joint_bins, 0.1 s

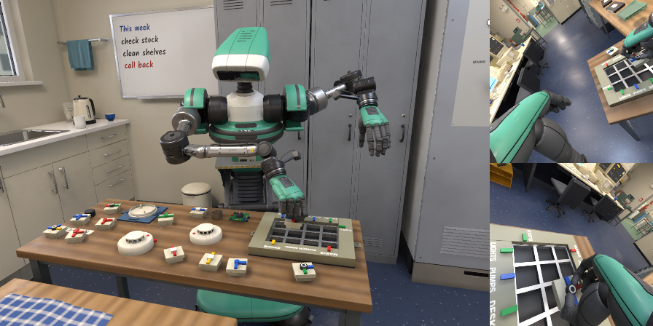R joints 80 9 -82 84 44 -64 47, 543 136 863, 3 2 -100, 85 52 3, 6, tips 18 32 106, 18 61 108, 6 45 63, -10 43 57, -22 41 52. L joints 67 123 -48 133 99 -53 20, 374 401 1035, 0 1 -100, -100 1 0, 96, tips 15 12 123, 21 -106 124, 4 -106 125, -13 -107 122, -28 -104 102. Torso joints 221. Base. Camera 1389 15 1287, -96 -2 -28, -1 100 -3

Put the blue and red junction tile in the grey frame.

128 128 128 128 128 128 128 9 128 128 128 128 128 128 128 128 130 128 128 128 128 128 129 128 128 128 128 128 128 128 255 128 128 128 128 128 128 128 128 128 128 128 128 128 128 128 128 128 128 128
